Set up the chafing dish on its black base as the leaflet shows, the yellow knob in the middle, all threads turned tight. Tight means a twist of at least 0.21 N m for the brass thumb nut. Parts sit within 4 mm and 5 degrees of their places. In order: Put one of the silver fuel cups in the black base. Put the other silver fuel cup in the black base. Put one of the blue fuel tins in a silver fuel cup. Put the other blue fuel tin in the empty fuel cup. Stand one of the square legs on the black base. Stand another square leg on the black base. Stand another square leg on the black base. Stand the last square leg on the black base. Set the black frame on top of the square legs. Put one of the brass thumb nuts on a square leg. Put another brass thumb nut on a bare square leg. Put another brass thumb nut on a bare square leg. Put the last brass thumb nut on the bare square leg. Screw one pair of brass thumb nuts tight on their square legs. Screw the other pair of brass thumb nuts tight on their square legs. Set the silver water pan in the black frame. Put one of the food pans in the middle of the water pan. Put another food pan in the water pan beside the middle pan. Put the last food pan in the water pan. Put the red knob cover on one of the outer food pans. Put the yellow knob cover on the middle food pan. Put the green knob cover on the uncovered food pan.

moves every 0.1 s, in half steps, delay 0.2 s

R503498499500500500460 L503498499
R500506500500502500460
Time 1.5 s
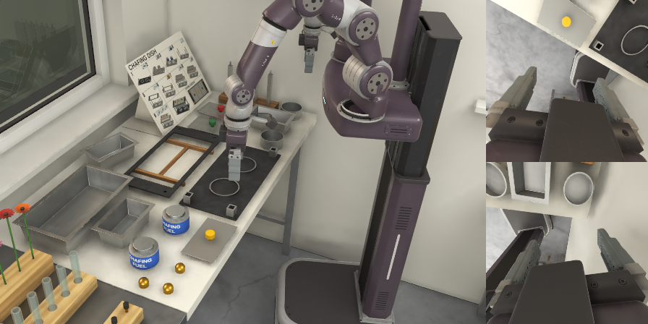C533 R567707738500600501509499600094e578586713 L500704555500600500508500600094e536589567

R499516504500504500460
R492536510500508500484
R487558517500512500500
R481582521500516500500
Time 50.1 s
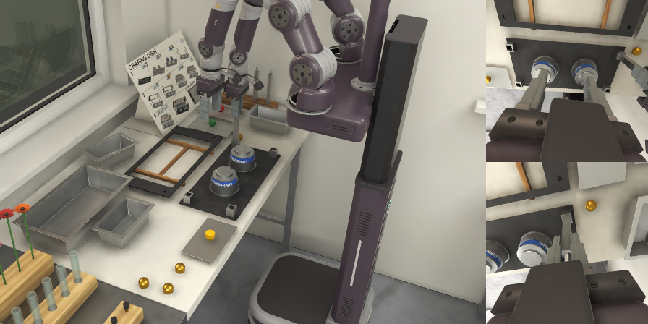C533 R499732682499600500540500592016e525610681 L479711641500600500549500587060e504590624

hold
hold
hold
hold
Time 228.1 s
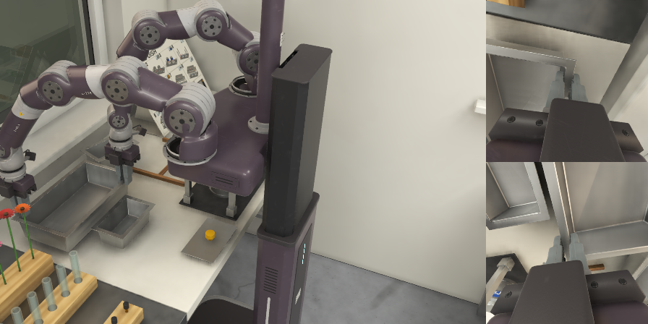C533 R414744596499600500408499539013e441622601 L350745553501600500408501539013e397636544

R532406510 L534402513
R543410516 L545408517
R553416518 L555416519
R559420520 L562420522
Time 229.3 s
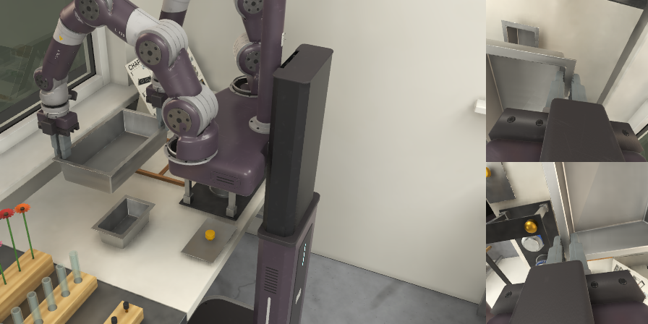C533 R450702608499600499408499539013e478580611 L386702565499600499408499538014e426589548

R540482513 L544482515
R525488507 L529490509
L513494505
hold
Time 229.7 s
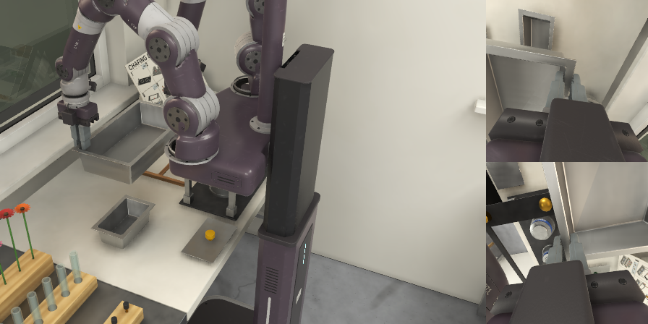C533 R459698611499600500408499539013e486576613 L396699568500600499408500538013e433585549

hold
hold
L504496501
R501498498 B497495500
B491487500
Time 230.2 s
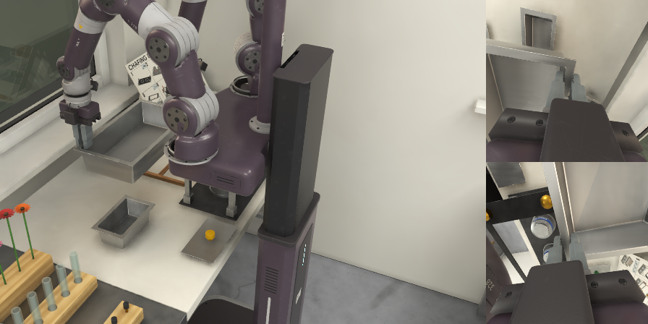C533 R460698611499600500408500539013e487576613 L396699568500600499408500538013e433585549

B483478500
B477469500
B472461500
B467454501
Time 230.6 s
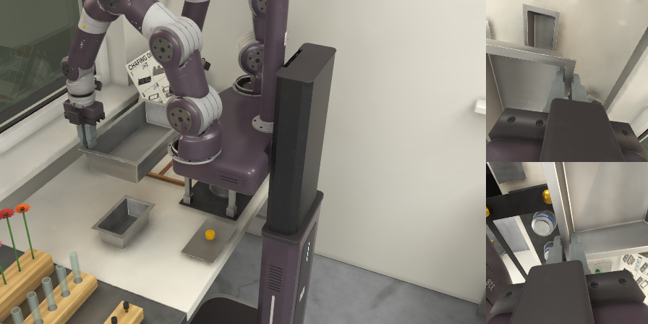C533 R466698614500600500408500539013e496576618 L402699571500600500408501538013e442585554

B463449501
B461446501
B460445500
B459444500
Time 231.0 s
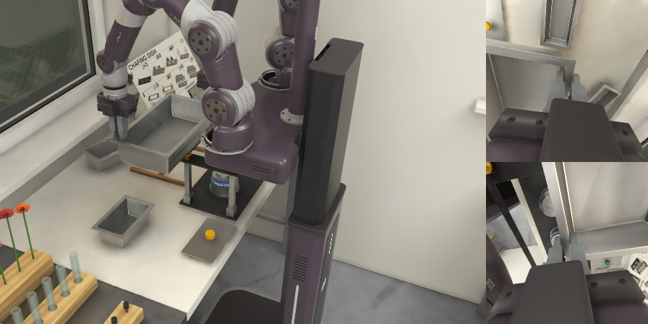C533 R487698627500600500408500539013e517576630 L424699584500600499408500538013e463585567

B460445500
B463448500
B466454500
B471460501
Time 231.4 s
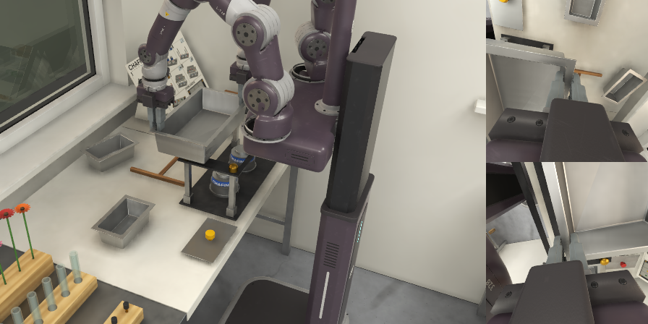C533 R512698642500600500408500539013e541576645 L448698599500600499408500538013e487585581

B476467501
B482475500
B489485500
hold
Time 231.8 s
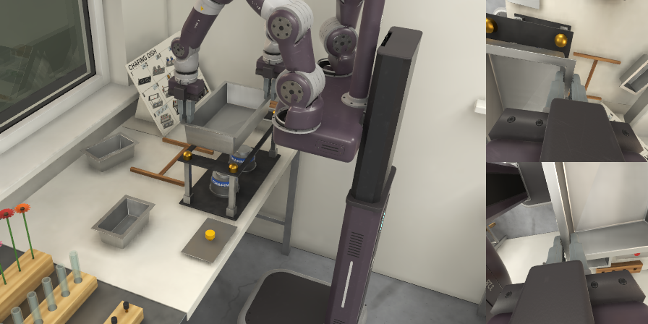C533 R529698652500600500408500538013e556576654 L465698609500600499407500538013e503585590

hold
R489498494 L493502497 B500500500
R491506495 L494508498
R494516498 L497518501
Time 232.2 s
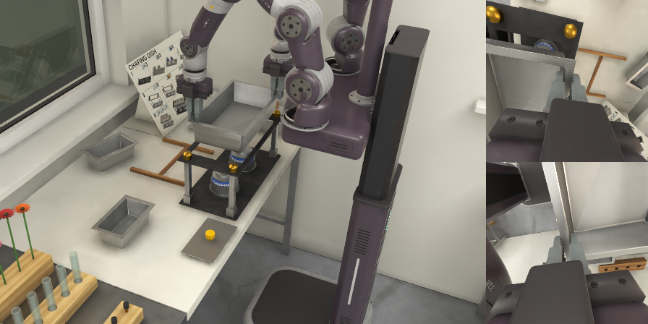C533 R531698653500600500408500538013e557576655 L468698610500600499407500538013e504585591

R496534499 L499534502
R494548498 L497552501
R494556498 L496562500
R495554496 L498560499
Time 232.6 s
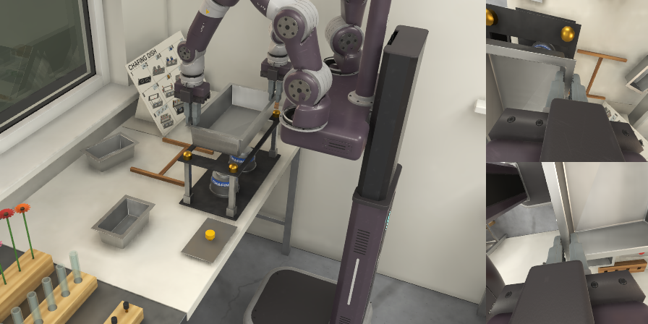C533 R530704653500600500408500538013e549581654 L467704610500600499407500538013e500590593

R499544497e469538497 L500548500e483522511
R501528498 L504530501
L504514501
R501500498
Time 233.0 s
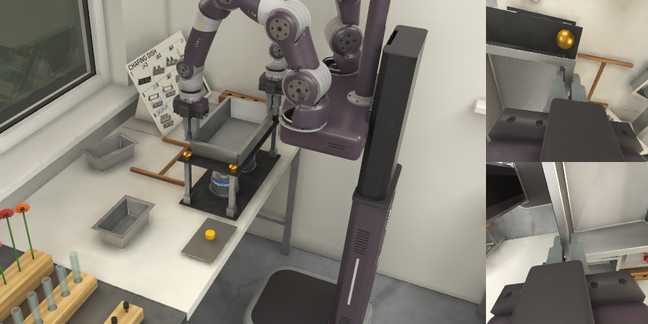C533 R529714653500600500408500539013e542588654 L466715610501600500408501538013e495595595

hold
hold
R500500500 L504504501
R502508501 L505510504
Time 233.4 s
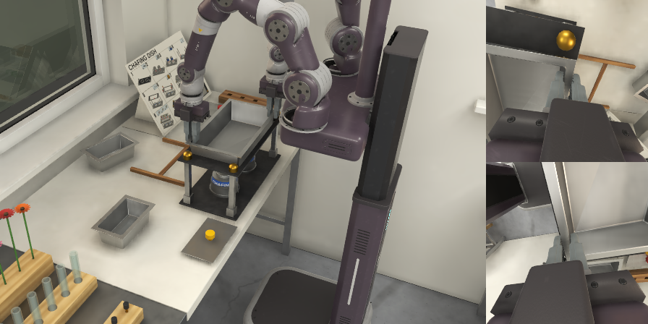C533 R530716653500600500408500539013e541590654 L466717610501600499408501538013e494597596

R502516501500498500500 L505518504
R500520500 L503522503
R498520499 L502520501
R497514497 L500516500
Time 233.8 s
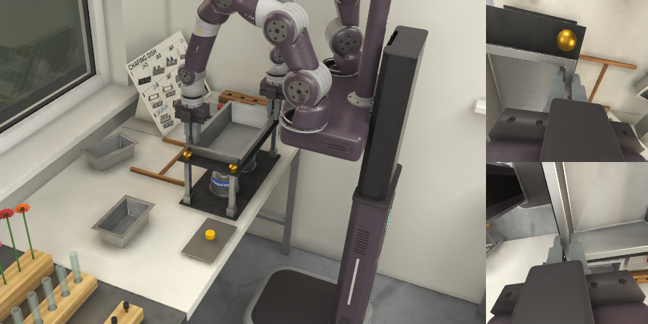C533 R530718653500600500408500539013e539592654 L467719610500600499408501538013e493599597

R499510497 L502512501
R501508498e483510500 L502510501
R498504499
R498500499498500499510 L501502503502500501510
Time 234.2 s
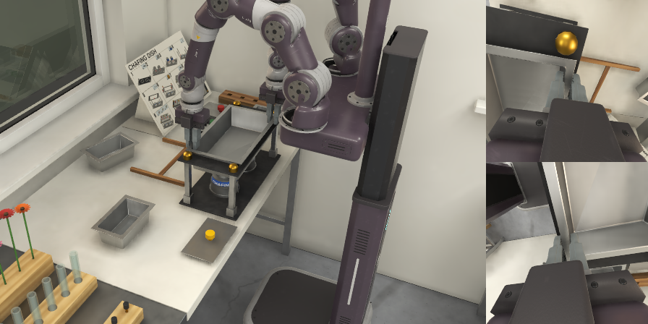C533 R530722653500600500408500538013e536596653 L467723610501600500408501538013e492602597

hold
R503498499500498500500 L502500501
hold
hold
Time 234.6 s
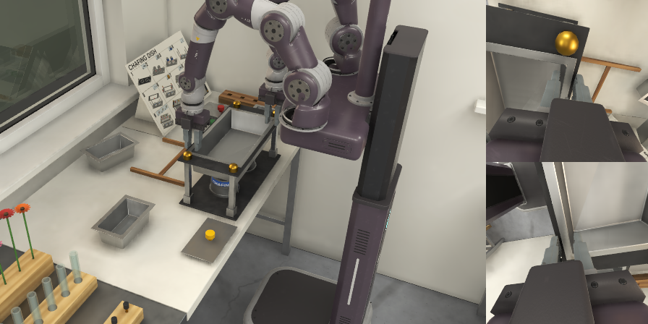C533 R529723653500600500408500539023e534596654 L467724611500600500408500538023e491602598

hold
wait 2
R501498498
hold
hold
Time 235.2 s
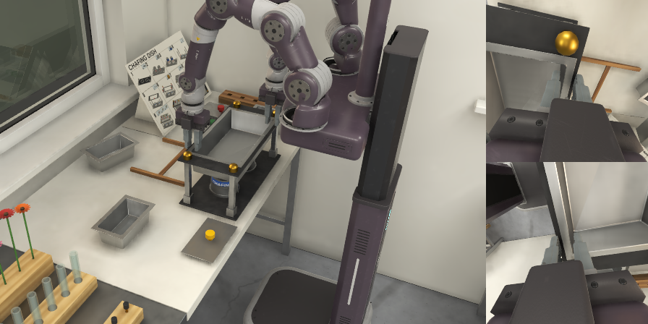C533 R530723653500600500407500538023e534596653 L467724611500600500408500538023e491602598

hold
R502486501e499488502 L503486499e501502498
R503470503500504500521 L501468498499500502521e516478491
R503452520500516500500 L495442492
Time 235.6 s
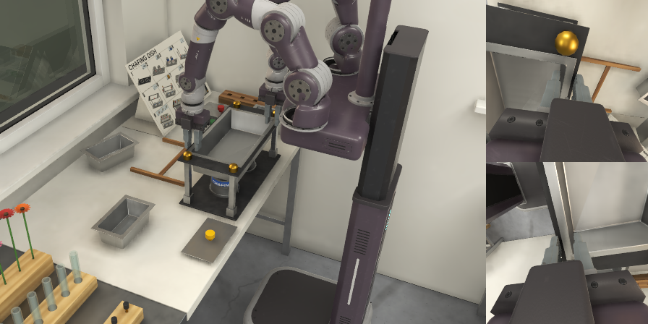C533 R529722653500600500407500538023e534595653 L467724610501600500408500538023e491602598

R506444547500530500500 L486426480
R507450582500554500500 L466430459
R506466609500574500500 L446454439
R505488626501586498500 L428490419
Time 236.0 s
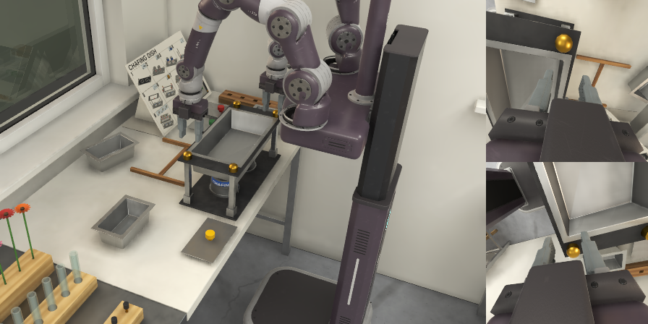C533 R530712662499600500418499557044e542586661 L463711606499600500408499538044e496593592

R506506631501590498500 L418520407
R506522631501588498500 L415542403
R507534629503586499500 L419556405
R511550624503582499500 L423566409
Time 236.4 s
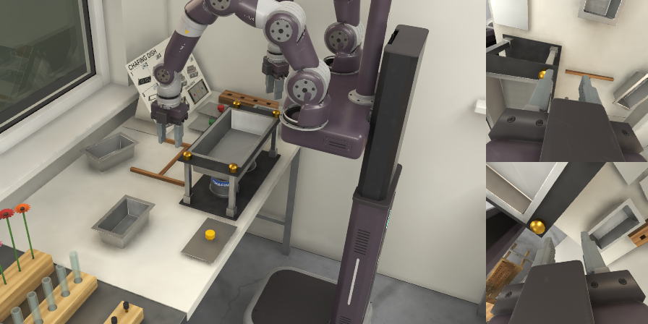C533 R531712689500600499466501594044e546587680 L447713589500600501407500538044e486598581

R510564615503578499500 L427574412
R510582604503570499500 L428580415
R507594588503560499500 L433586419
R506596564503544499500 L443584431
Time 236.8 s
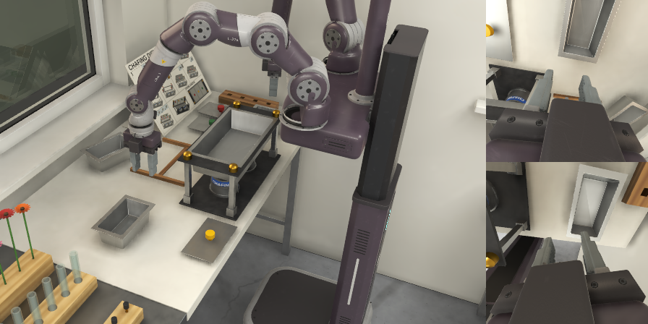C533 R533725712500600498520502598044e545601700 L431728572501600501408500538044e474616570

R506590541504528500500 L454578446497502503500
R506568519504514501500 L472560466
R504544506502506501500 L488540481
R504522501 L497520492
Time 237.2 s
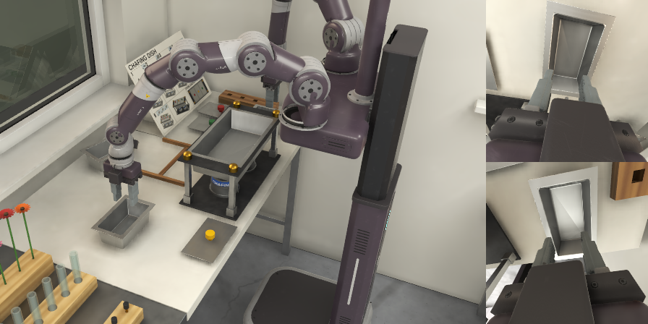C533 R534743722500600499541501591044e543618710 L421744561501600500408501539044e468635564

hold
hold
R500498500
L502500501
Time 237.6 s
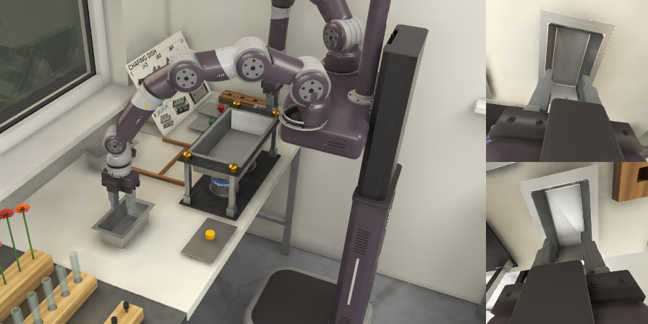C533 R534746722500600499542500591044e542621711 L420747560500600499408500539044e467637564

L502510501
L501522503503500499500
L501540503
L501554503
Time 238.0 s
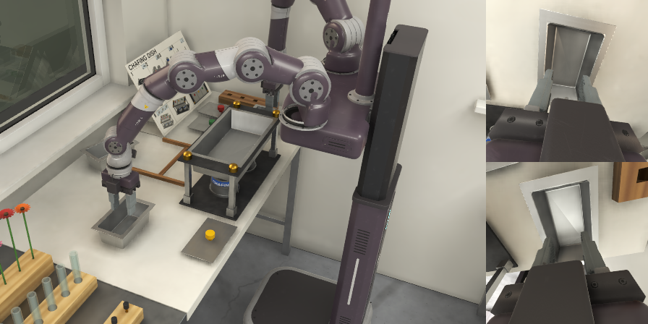C533 R534746722500600500542500591044e542620711 L420749560500600500408500539044e467640564

L501550503
L500534500
L503516499
hold
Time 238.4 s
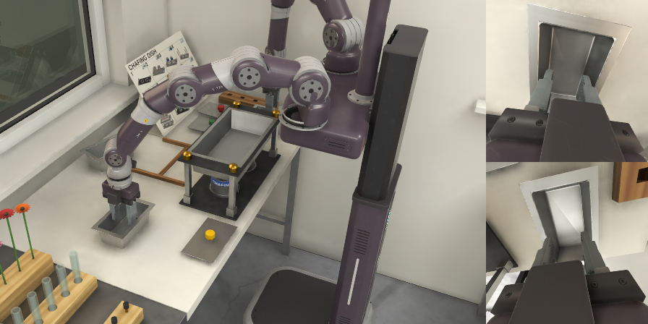C533 R534746722500600500542500591044e542620711 L420759561501600500408500539044e467650564

hold
hold
L502498501500500500514
hold
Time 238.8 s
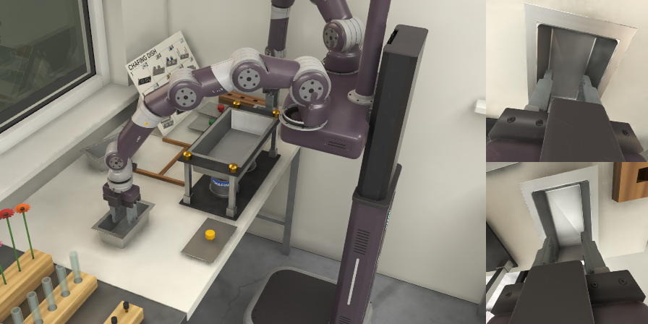C533 R534746722500600500542500591044e542620711 L420759560500600500408500539044e467650564

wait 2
L502496501500500500504
L502486501
L502470501
L501444498
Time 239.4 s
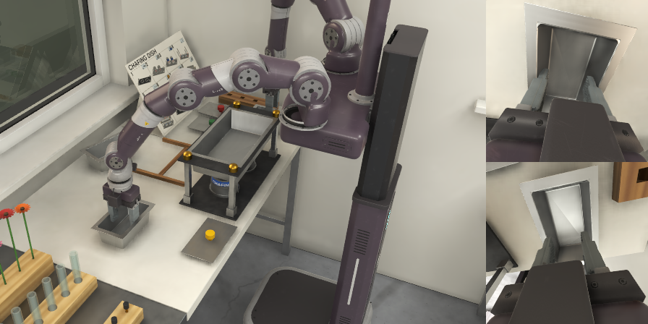C533 R534746722500600500542500591044e542620711 L420759561500600500408500539058e467649564

L503418499
L502390501
L507374505500502500500
L515366512500508500500
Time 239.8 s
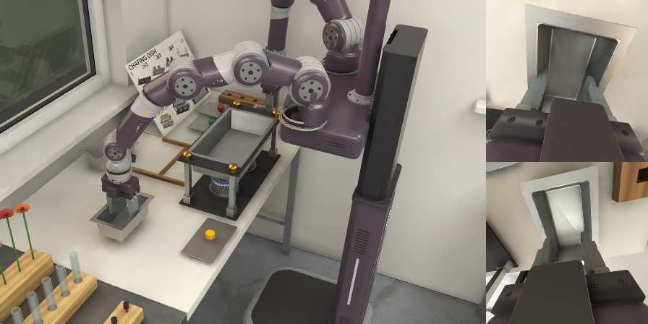C533 R534746722500600500542500591044e542620711 L420750561500600500408500539058e467640564

L527368523500514500500
L545378539501524498500
L559390553501532498500
L574410569501542498500
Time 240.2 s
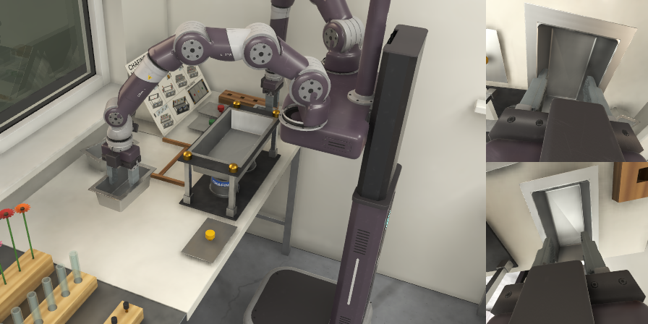C533 R534746722500600500542500591044e542620711 L423721564499600500411499545058e475611567

L585428580498548499500
L595450588499552497500
L598466591501556498500
L600480592501558498500
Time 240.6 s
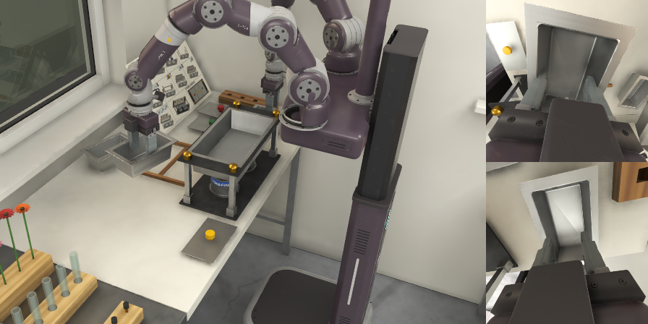C533 R534746722500600500542500591044e542620711 L439704578499600500429499570058e489593576

L602488592501558498500
L602498592501558498500
L602506592501558498500
L602512592501558498500
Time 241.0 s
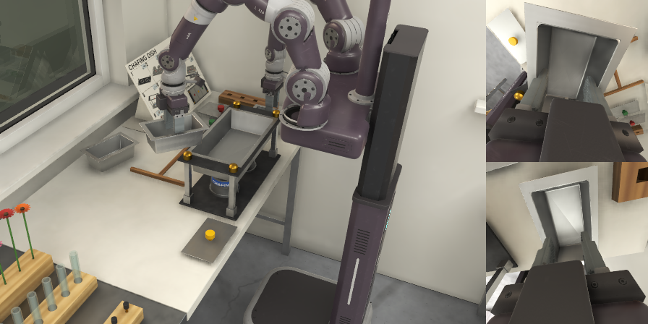C533 R534746722500600500542500591044e542621711 L457700595499600500457500591058e498587583

L602516592501558496500
L598520591501556496500
L595526588501554498500
L584524577501548498500
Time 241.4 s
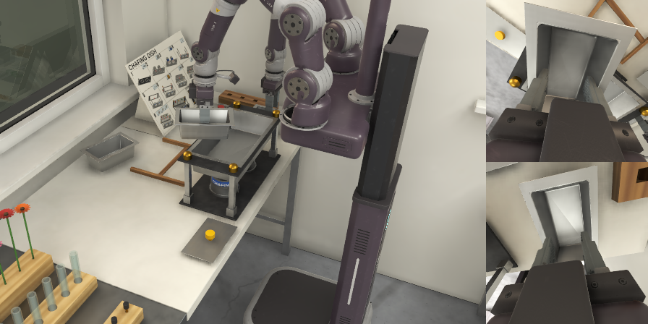C533 R534746722500600500542500591044e542621711 L480703616500600499502501600058e510585597

L571522561503540499500
L548516542503528499500
L531510525503518499500
L515504512
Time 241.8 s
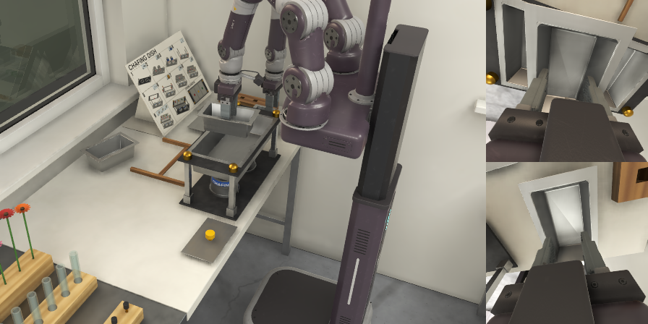C533 R534746722500600499542500591044e542621711 L497708630499600499533501594058e516588607

hold
hold
hold
L501506496
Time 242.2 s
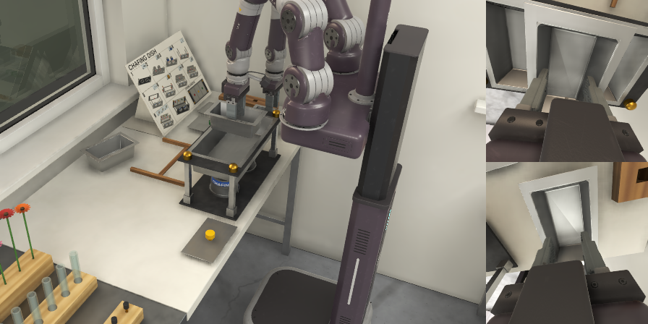C533 R534746722500600500542500591044e542621711 L499709633500600500538500592058e517589608

L500516496
L500532494
L500544494
L500550496
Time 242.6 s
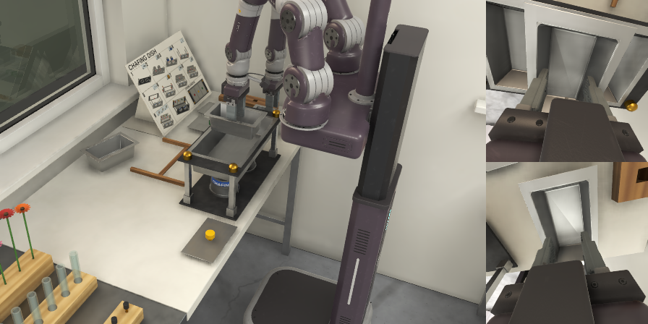C533 R534746722500600500542500591044e542621711 L499712632500600500538500592058e515592610

L500550496
L501546498
L501540496
L503528497
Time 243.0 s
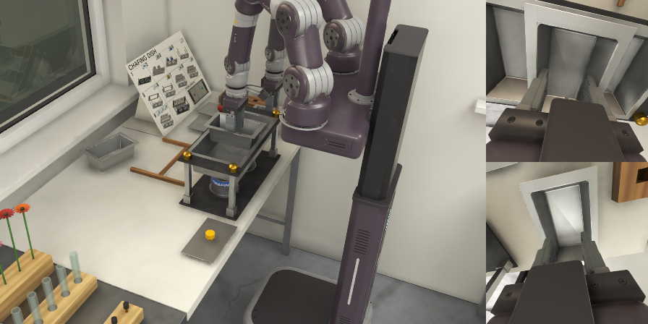C533 R534746722500600500542500591044e542621711 L499722632500600500538500592058e512598614

L501516498
L501506498
hold
hold
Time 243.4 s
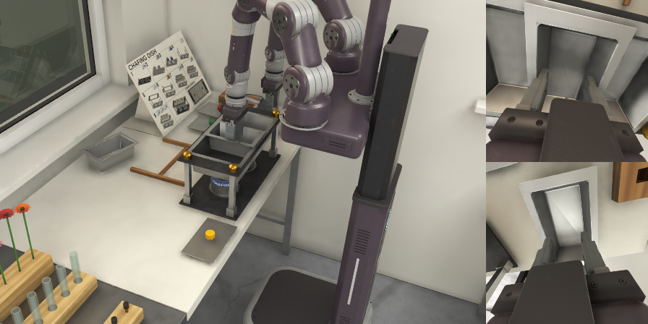C533 R534746722500600500542500591044e542620711 L499729632500600500538500592058e510604617

hold
L501498498500500500490
L501498498500500500490
L501498498500500500496
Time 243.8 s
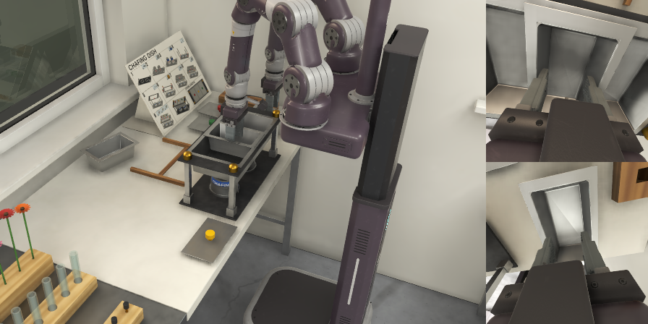C533 R534746722500600500542500591044e542621711 L499729632500600500538500592058e510604617

hold
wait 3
L501498496
L502498494
hold
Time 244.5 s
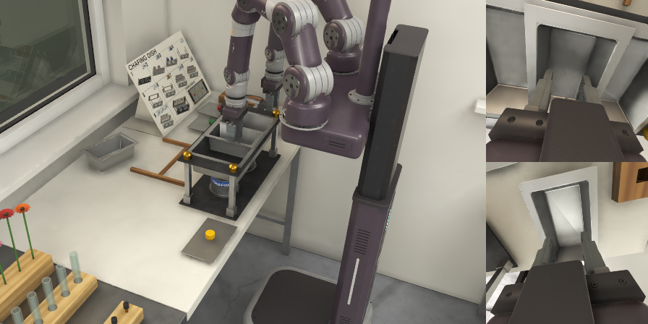C533 R534746722500600499542500591044e542621711 L499729632500600500538500592044e510604617

hold
hold
R500508500 L501488498
R499522502502500501500 L500472496
R499540502 L500448496
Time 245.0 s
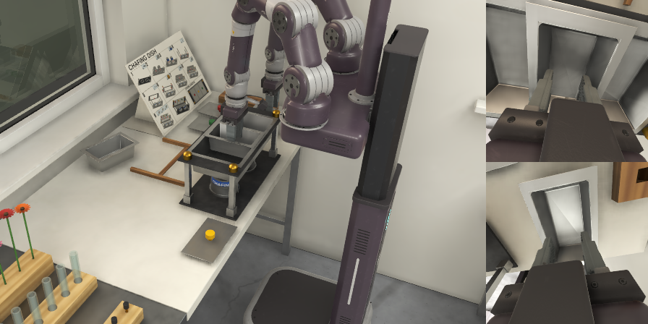C533 R534746722500600500542500591044e542621711 L499729631500600500538500592044e510603616

R500550500 L494430493
R501544498 L478426479
R501530498 L457434462
R501514498 L432452442
